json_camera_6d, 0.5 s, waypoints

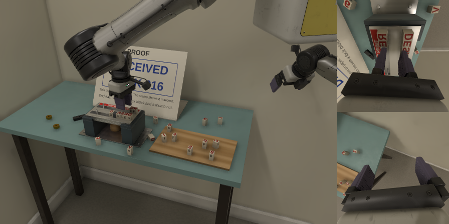R 442 -100 1058, -11 41 91, 98 -10 16, 94. L -171 -31 1084, 0 86 51, -50 45 -74, 29. Base. Camera 1422, 0 -86 -52
{"right": {"position": [0.442, -0.100, 1.058], "rotation": [-0.158, -0.906, 0.393, 0.982, -0.100, 0.163], "gripper": 0.094}, "left": {"position": [-0.171, -0.031, 1.084], "rotation": [0.867, 0.256, -0.428, -0.499, 0.445, -0.744], "gripper": 0.029}, "base": [0.000, 0.000, 0.000]}

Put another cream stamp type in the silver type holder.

{"right": {"position": [0.442, -0.100, 1.058], "rotation": [-0.158, -0.906, 0.393, 0.982, -0.100, 0.163], "gripper": 0.094}, "left": {"position": [-0.001, -0.051, 1.116], "rotation": [0.468, 0.453, -0.759, -0.884, 0.241, -0.401], "gripper": 0.029}, "base": [0.000, 0.000, 0.000]}
